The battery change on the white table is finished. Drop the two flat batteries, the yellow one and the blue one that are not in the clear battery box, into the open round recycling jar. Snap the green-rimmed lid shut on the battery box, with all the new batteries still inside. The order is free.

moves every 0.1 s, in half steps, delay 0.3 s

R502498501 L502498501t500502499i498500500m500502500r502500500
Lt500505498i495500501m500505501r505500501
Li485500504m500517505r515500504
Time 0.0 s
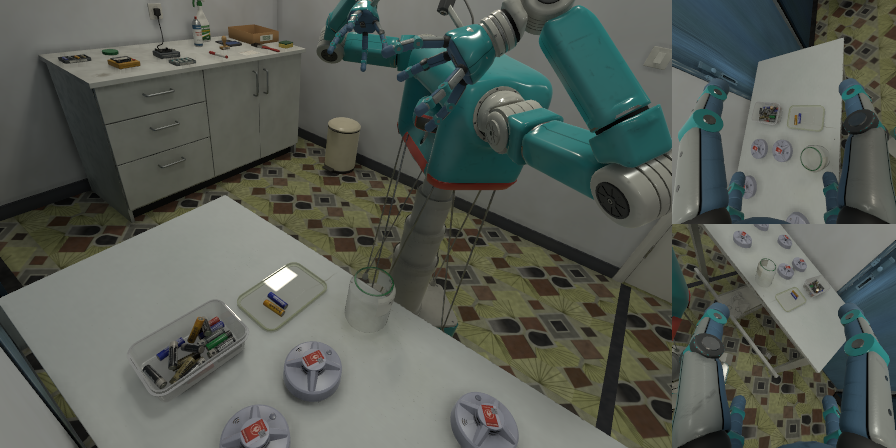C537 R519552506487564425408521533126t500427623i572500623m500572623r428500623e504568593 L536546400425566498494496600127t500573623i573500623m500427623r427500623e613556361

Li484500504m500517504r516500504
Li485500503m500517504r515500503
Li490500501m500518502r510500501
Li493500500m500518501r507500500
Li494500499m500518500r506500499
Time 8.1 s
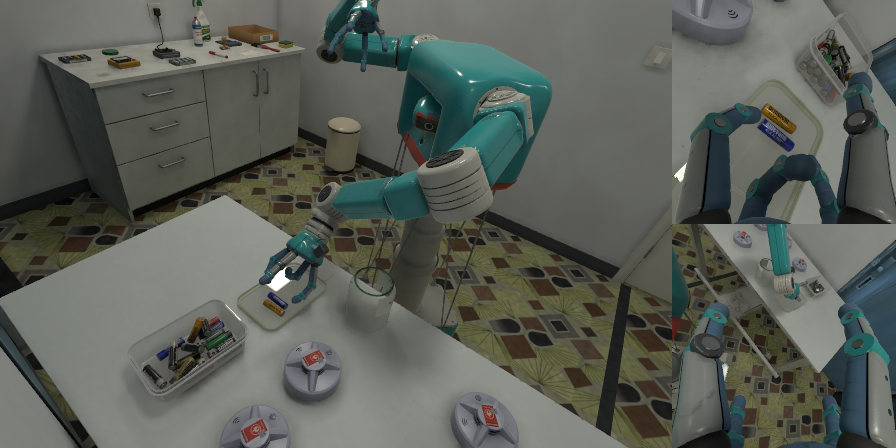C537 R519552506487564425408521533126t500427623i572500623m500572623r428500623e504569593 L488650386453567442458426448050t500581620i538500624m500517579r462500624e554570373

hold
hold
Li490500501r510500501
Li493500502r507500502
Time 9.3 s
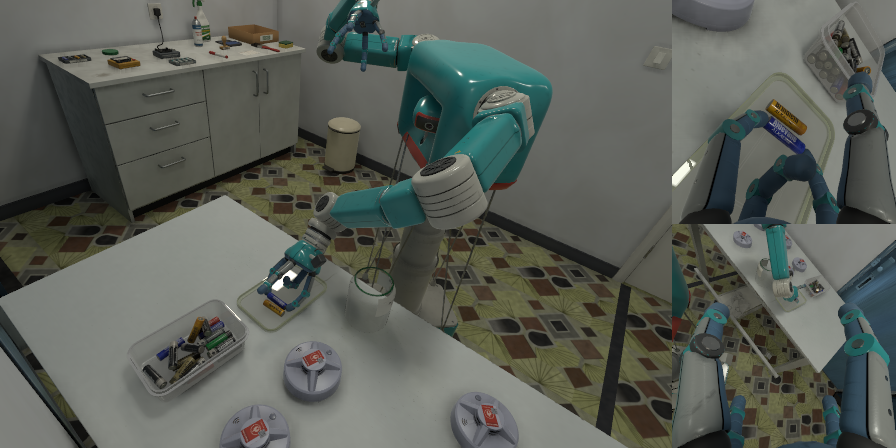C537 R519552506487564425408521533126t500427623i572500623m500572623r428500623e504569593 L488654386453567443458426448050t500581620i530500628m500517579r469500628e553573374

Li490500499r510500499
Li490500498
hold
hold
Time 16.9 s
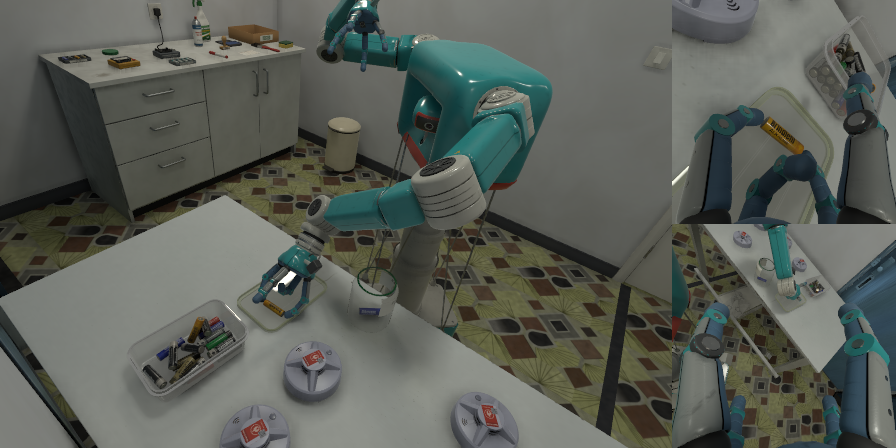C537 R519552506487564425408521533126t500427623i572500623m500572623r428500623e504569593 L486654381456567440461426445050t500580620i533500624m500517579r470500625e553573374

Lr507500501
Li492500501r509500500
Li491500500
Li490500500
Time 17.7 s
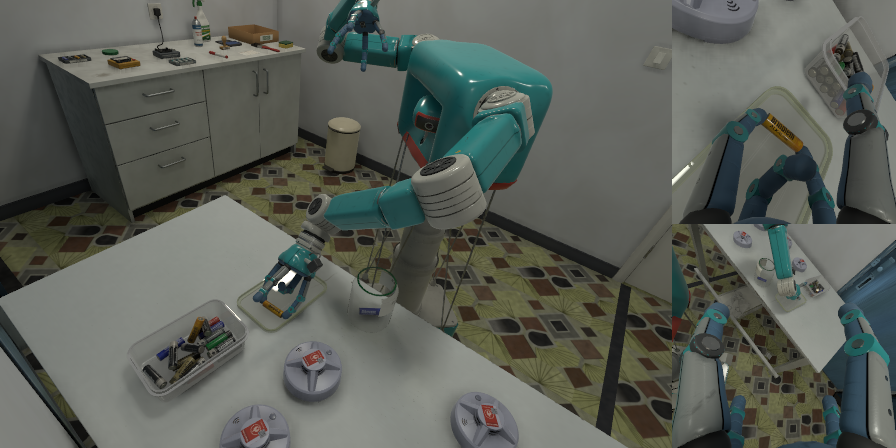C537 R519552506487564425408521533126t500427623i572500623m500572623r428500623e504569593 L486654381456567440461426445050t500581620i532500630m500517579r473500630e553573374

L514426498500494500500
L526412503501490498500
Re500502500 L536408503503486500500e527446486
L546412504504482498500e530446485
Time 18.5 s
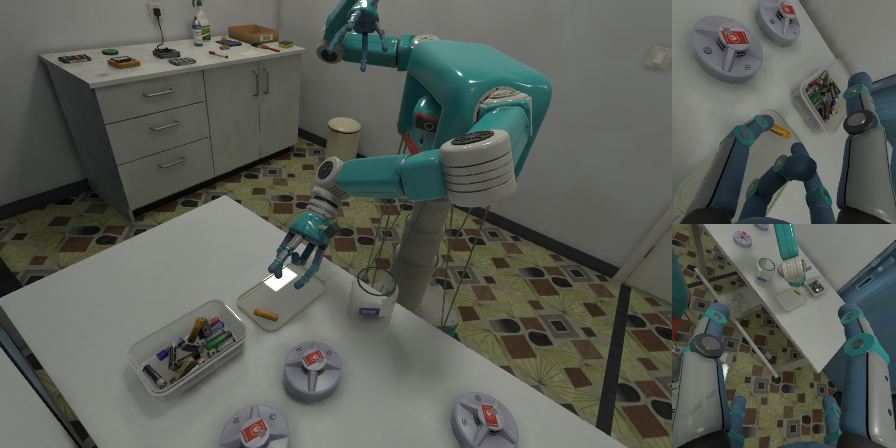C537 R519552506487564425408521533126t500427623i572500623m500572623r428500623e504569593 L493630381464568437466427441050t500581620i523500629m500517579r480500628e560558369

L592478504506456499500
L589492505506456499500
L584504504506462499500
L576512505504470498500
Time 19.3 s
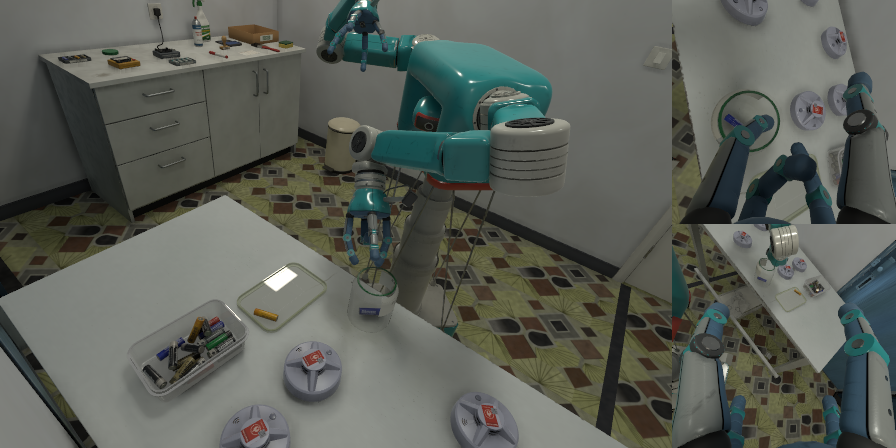C537 R519552506487564425408521533126t500427623i572500623m500572623r428500623e504569593 L529618381502574433503433426050t500581620i523500629m500517579r481500628e572552365

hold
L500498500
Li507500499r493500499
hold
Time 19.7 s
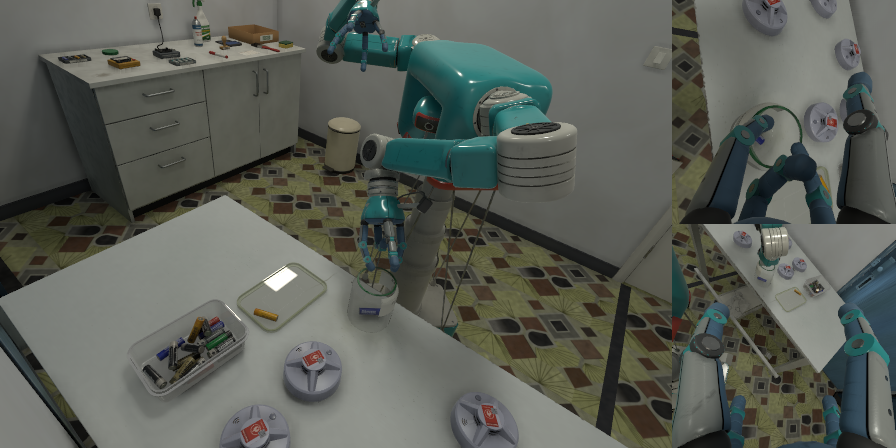C537 R519552506487564425408521533126t500427623i572500623m500572623r428500623e504569593 L535621382504574433505433426050t500581620i523500629m500517579r481500628e574552364

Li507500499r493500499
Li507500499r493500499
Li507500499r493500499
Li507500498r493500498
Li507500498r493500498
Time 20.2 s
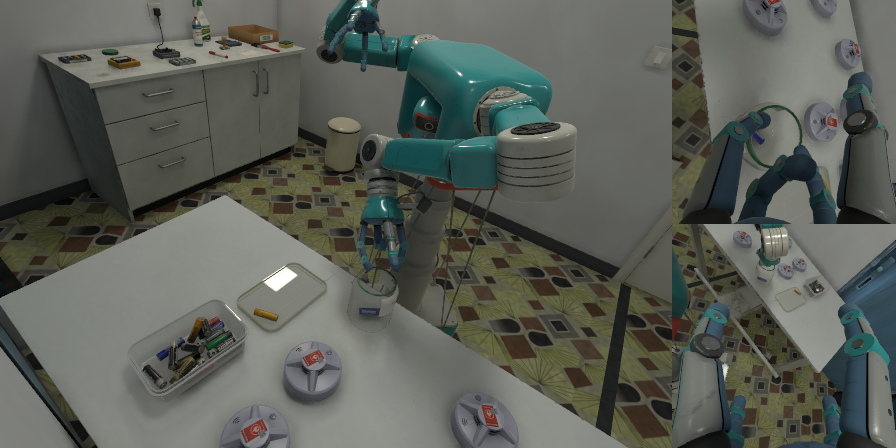C537 R519552506487564425408521533126t500427623i572500623m500572623r428500623e504569593 L535621382504574433505433426050t500581620i528500628m500517579r475500627e574553364

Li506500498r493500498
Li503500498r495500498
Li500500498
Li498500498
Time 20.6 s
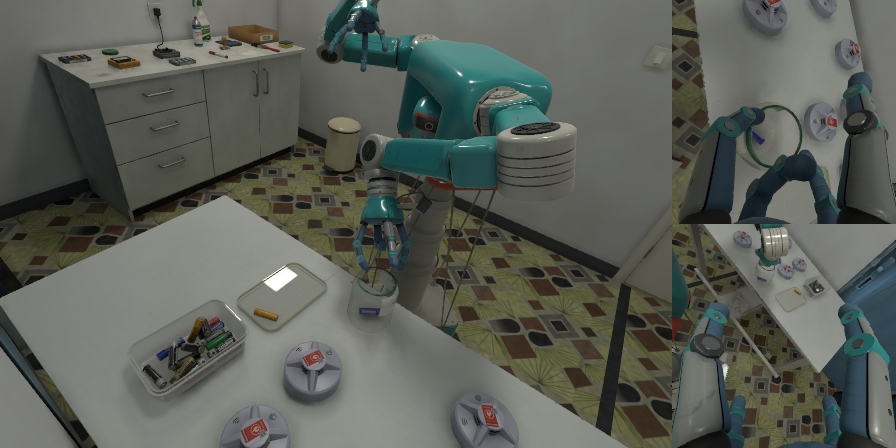C537 R519552506487564425408521533126t500427623i572500623m500572623r428500623e504569593 L535621382504574433505433426050t500581620i535500626m500517579r468500625e574553364

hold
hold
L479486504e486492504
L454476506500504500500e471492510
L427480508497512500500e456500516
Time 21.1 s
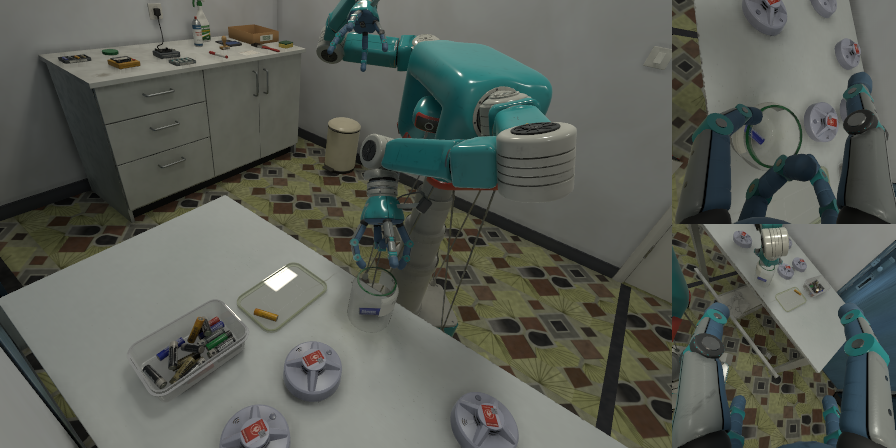C537 R519552506487564425408521533126t500427623i572500623m500572623r428500623e504569593 L535621382504574433505433426050t500580620i536500623m500517579r464500623e574553364

L408490508496520499500e445506520
L400502507493524499500
L398514505492528501500
L405534506492528501500
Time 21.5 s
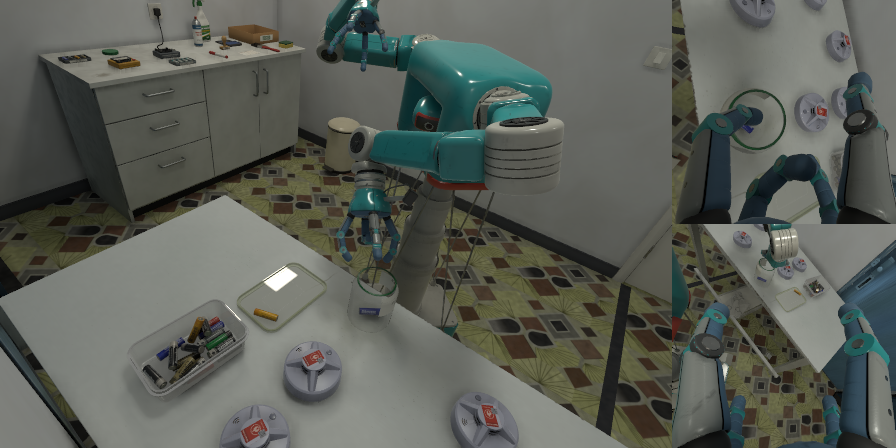C537 R519552506487564425408521533126t500427623i572500623m500572623r428500623e504569593 L525618383501574432502432427050t500580620i536500623m500517579r463500623e568552366

L413548507493524502500
L423562507494520501500
L435568507496516502500e452538534
L451560507496514502500e465534528
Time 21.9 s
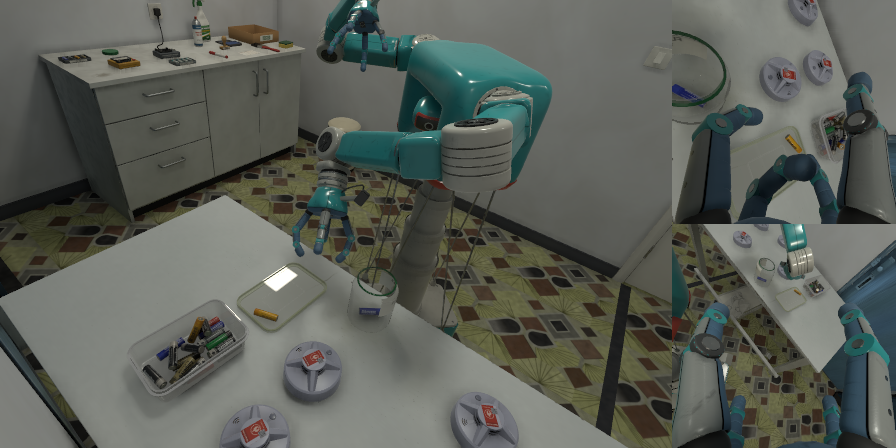C537 R519552506487564425408521533126t500427623i572500623m500572623r428500623e504569593 L503622385488570429488428431050t500580620i536500623m500517579r463500623e555556372

L463542504499510502500
L483522502
hold
L502498501499500502500
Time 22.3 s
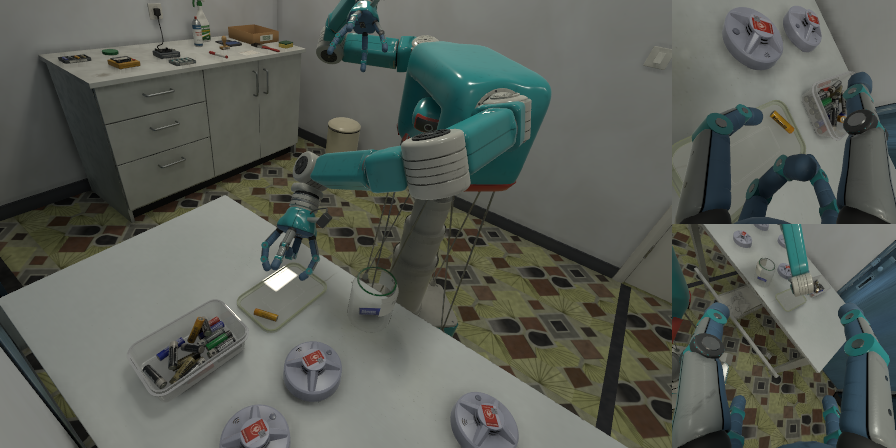C537 R519552506487565425408521533126t500427623i572500623m500572623r428500623e504569593 L488637386479567429480426436050t500580620i536500623m500517579r463500623e546565379

hold
hold
L496512479
L490530458
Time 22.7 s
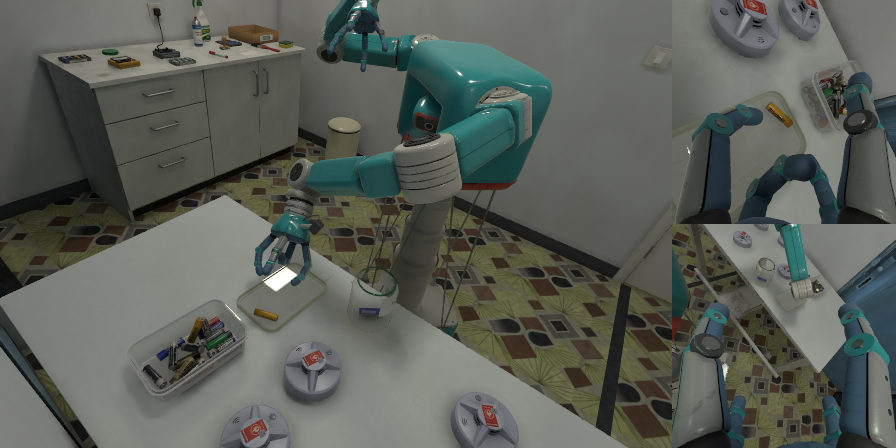C537 R519552506487565425408521533126t500427623i572500623m500572623r428500623e504569593 L486640387477567430479426436050t500580620i536500623m500517579r463500623e544567380

L488544452500498500500
L488548457
L491544470
L497536485
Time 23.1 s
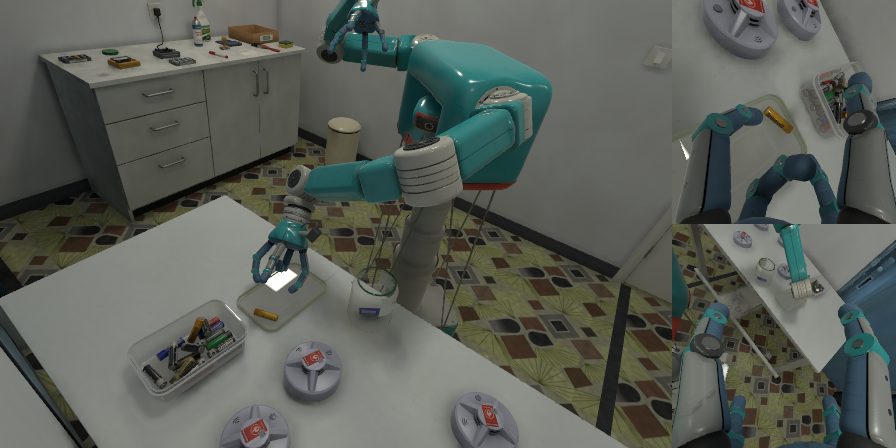C537 R519552506487564425408521533126t500427623i572500623m500572623r428500623e504569593 L484643383477567429479426436050t500580620i536500623m500517579r463500623e545569380

L499518494
hold
hold
hold
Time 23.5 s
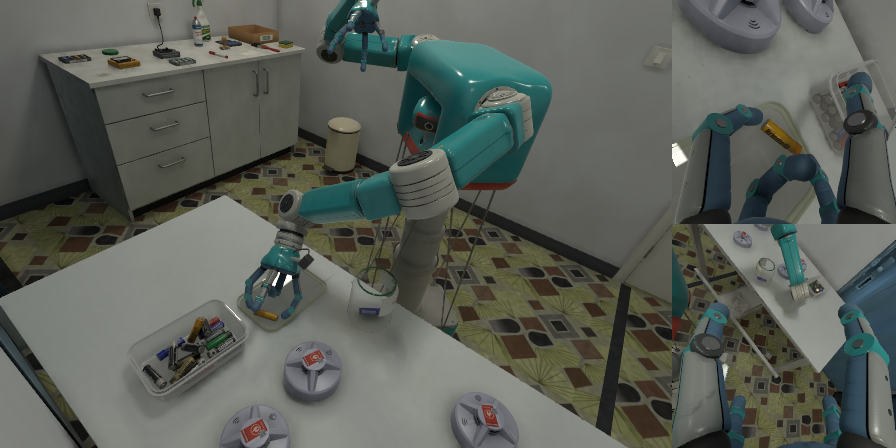C537 R519552506487564425408521533126t500427623i572500623m500572623r428500623e504569593 L482654376478567429479426436050t500580620i536500623m500517579r463500623e544575381

hold
Li491500500r508500500
Li493500502r507500502
Li493500502r507500502
Li493500502r507500502
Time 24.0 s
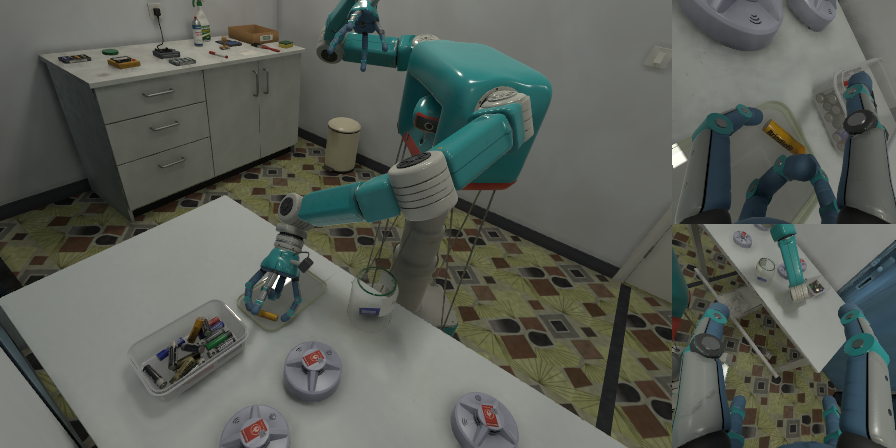C537 R519552506487564425408521533126t500427623i572500623m500572623r428500623e504569593 L482654376478567429479426436050t500580620i536500623m500517579r463500623e544576381

Li493500502r507500502
Li493500501r507500501
Li493500501r507500501
Li493500501r507500501
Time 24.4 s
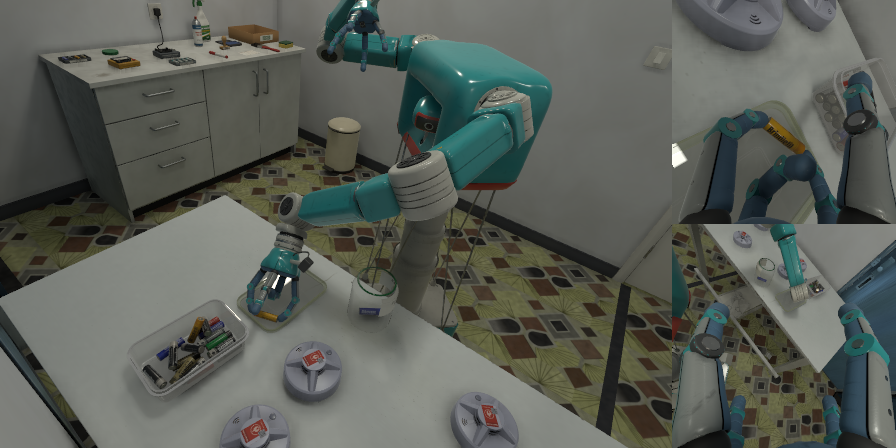C537 R519552506487564425408521533126t500427623i572500623m500572623r428500623e504569593 L482654376478567429479426436050t500580620i530500626m500517579r469500626e544575381

hold
Li490500500r510500500
hold
hold
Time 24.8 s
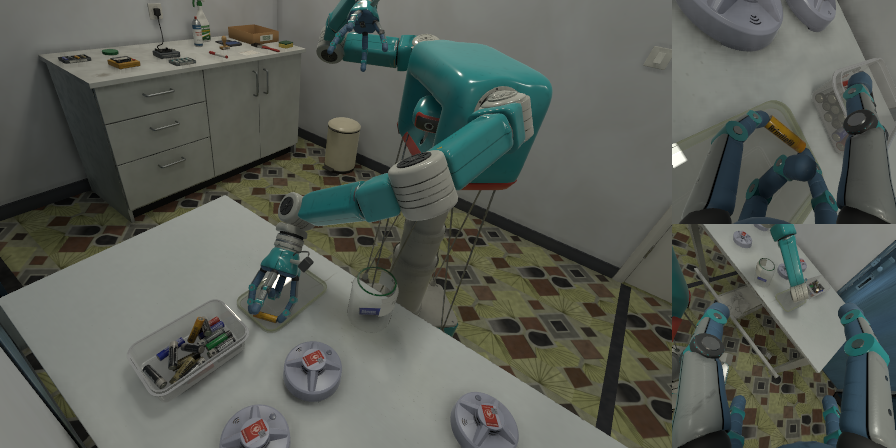C537 R519552506487564425408521533126t500427623i572500623m500572623r428500623e504569593 L482654376478567429480426436050t500581620i530500629m500517579r470500629e544575381

L503476497
L505450497502498501500
L516422500502496501500e515450481
L529408503502494501500
L542404505503492500500
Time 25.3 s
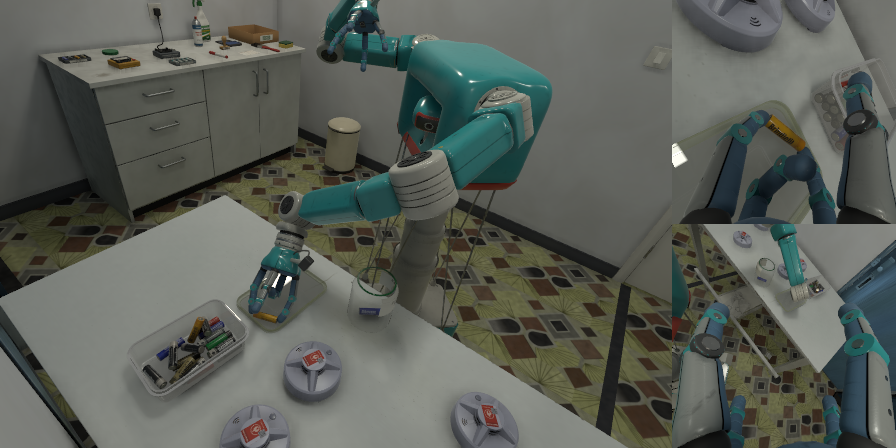C537 R519552506487564425408521533126t500427623i572500623m500572623r428500623e504569593 L482653376478567429479426436050t500581620i529500630m500517579r470500630e545574380

L553408507504490498500
L565418509504488498500
L575428509506484499500
L584446511506480499500
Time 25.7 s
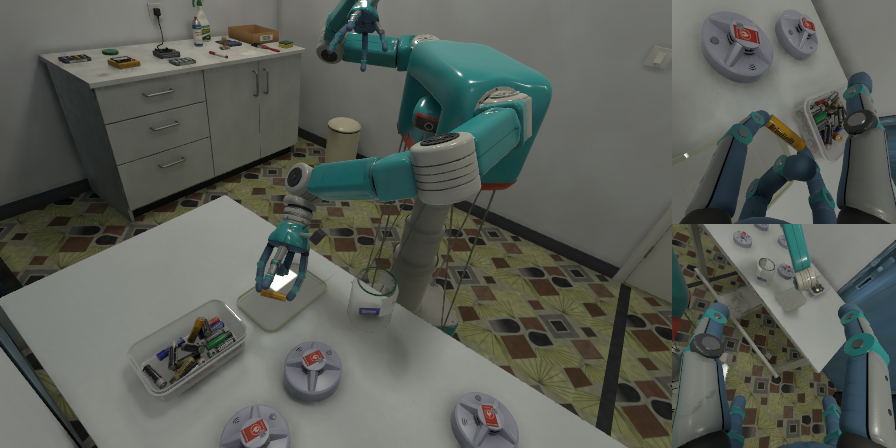C537 R519552506487564425408521533126t500427623i572500623m500572623r428500623e504569593 L487634376480568429483427434050t500581620i529500630m500517579r470500630e550563375

L594466511506476499500e542472483
L601484512506476499500
L600494513506476499500
L592506513506480499500
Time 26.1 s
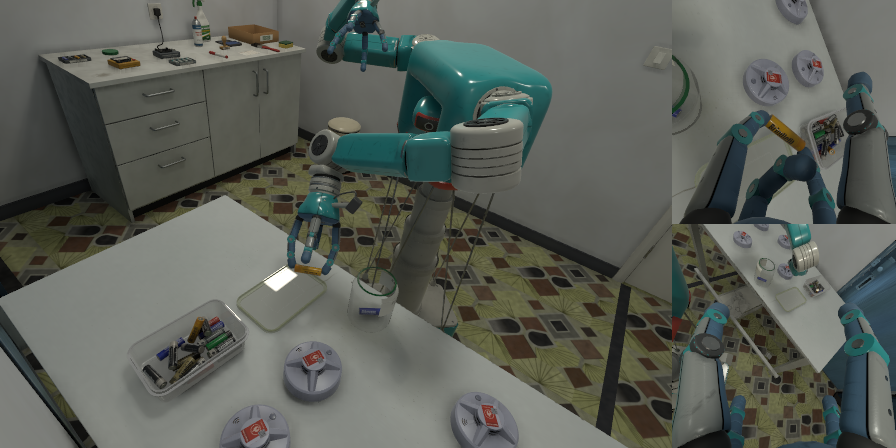C537 R519552506487564425408521533126t500427623i572500623m500572623r428500623e504569593 L503619377489571430490429430050t500581620i529500630m500517579r470500630e561554369

L581512511504484498500
L565518511
L549518509500496500500
L527512504
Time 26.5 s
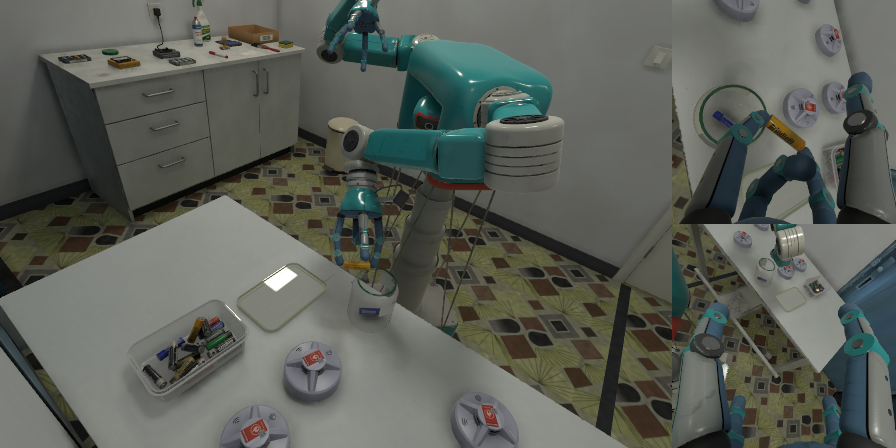C537 R519552506487564425408521533126t500427623i572500623m500572623r428500623e504569593 L525617380500574432502432426050t500581620i529500630m500517579r470500630e571551365

hold
L500498500501500498500
hold
hold
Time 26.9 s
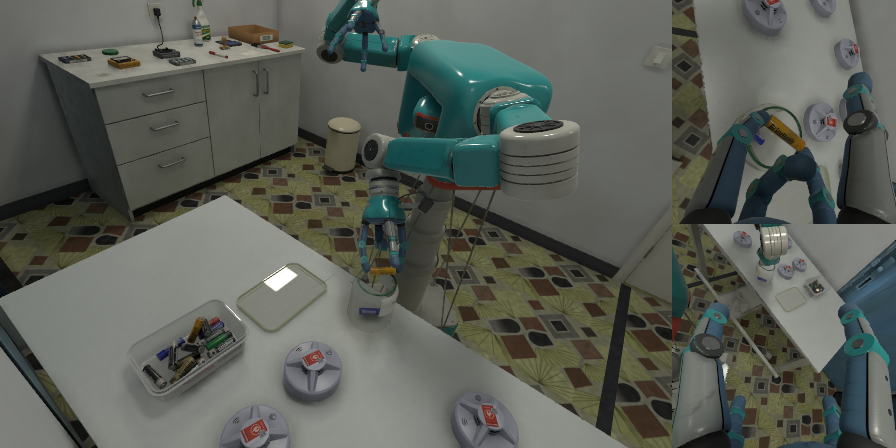C537 R519552506487564425408521533126t500427623i572500623m500572623r428500623e504569593 L536621381503574433505433426050t500581620i529500630m500517579r470500630e575552364

L502498501i511500500r489500500
Li518500501r482500501
Li518500500r482500500
Li518500499r482500499
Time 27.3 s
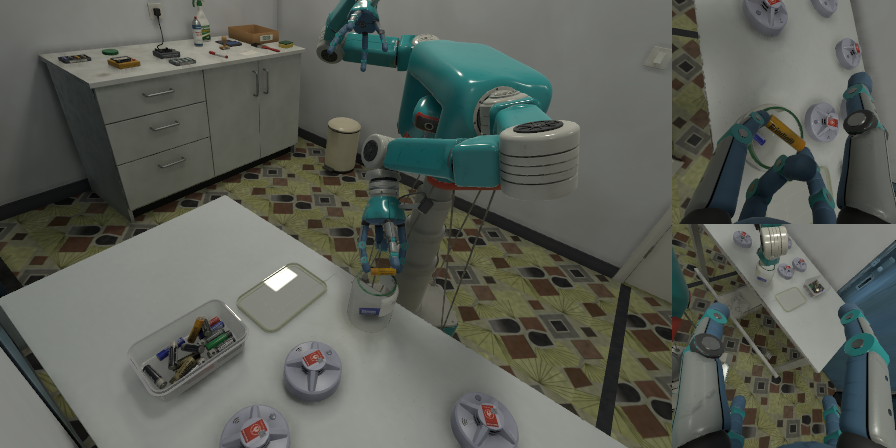C537 R519552506487564425408521533126t500427623i572500623m500572623r428500623e504569593 L536621381504574433505433426050t500581620i529500630m500517579r470500630e575552364

Li518500497r482500497
Li517500497r484500497
Li514500497r487500497
Li512500496r490500496
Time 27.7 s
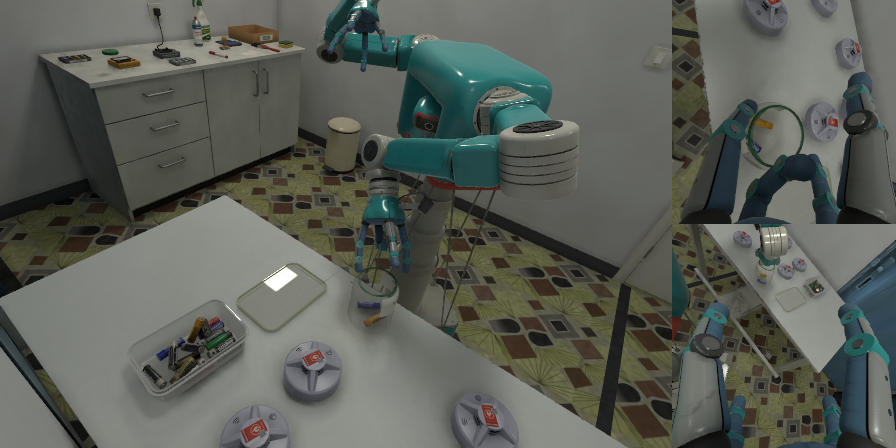C537 R519552506487564425408521533126t500427623i572500623m500572623r428500623e504569593 L536621382504574433505433426050t500581620i546500631m500517579r453500631e575552364

Li509500497r492500497
Li508500496r492500496
Li509500496r490500496
Li507500496r492500496
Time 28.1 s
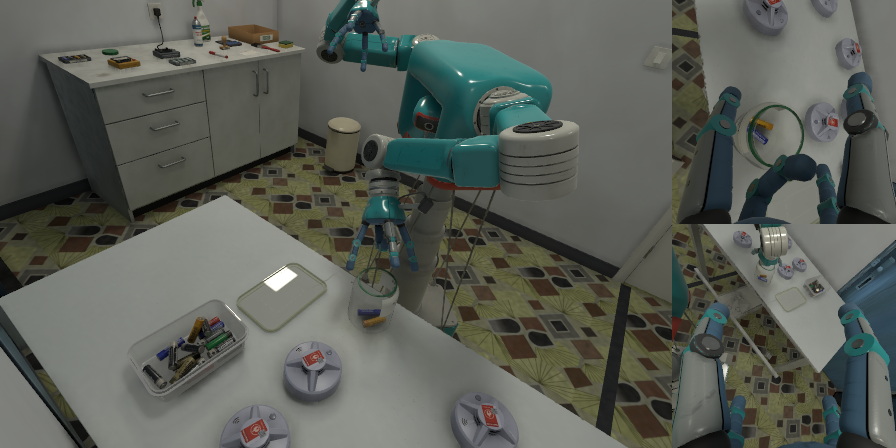C537 R519552506487564425408521533126t500427623i572500623m500572623r428500623e504569593 L536621382504574433505433426050t500580620i564500627m500517579r436500627e575552364

hold
Lt500499500
L491492505t500498500
L475480516499504502500
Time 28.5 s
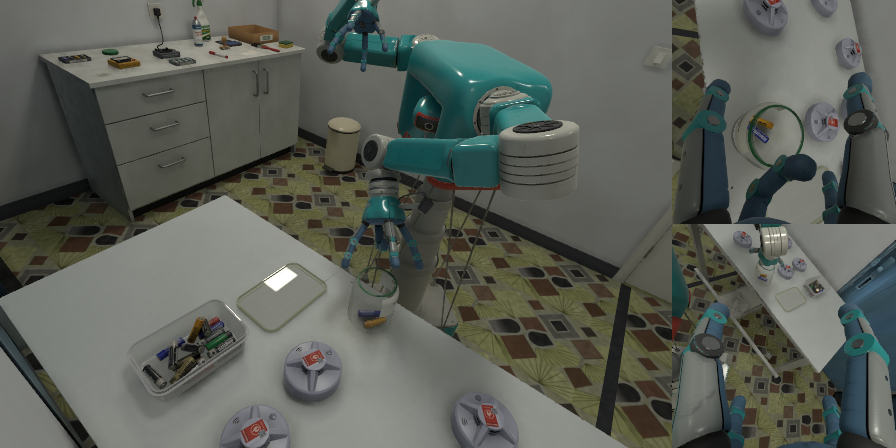C537 R519552506487564425408521533126t500427623i572500623m500572623r428500623e504569593 L536621382504574433505433426050t500580620i573500623m500517579r427500623e575552364

L454478525497514500500
L438484532494528501500e449498518
L434492531493540502500
L438502530493546502500
